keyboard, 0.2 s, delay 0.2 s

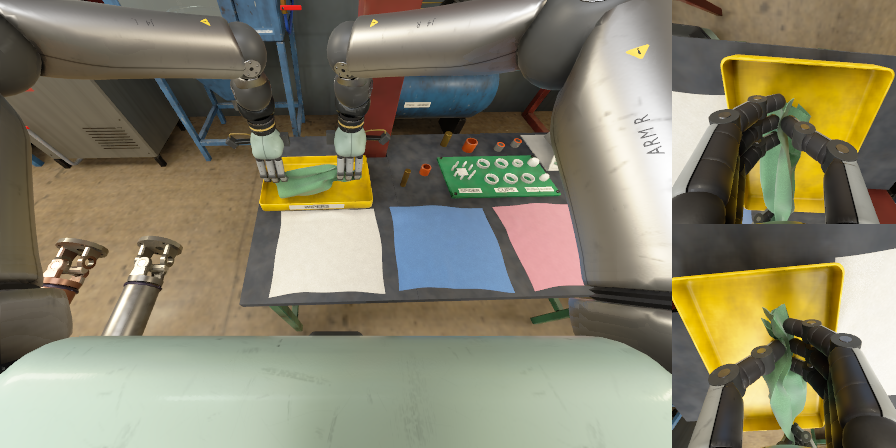R 34 462 470, 0 100 0, 3 0 -100, 1, tips 0 -7 143, 23 8 146, 0 12 147, -23 8 145. L -167 466 465, 0 100 0, -3 0 100, 0, tips 0 6 143, 23 -8 147, 0 -11 146, -23 -8 147. Base. Head 0 57. Camera 534, 0 84 54, 100 0 0

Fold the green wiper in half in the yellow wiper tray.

R> r11 x1 L> a1 r10
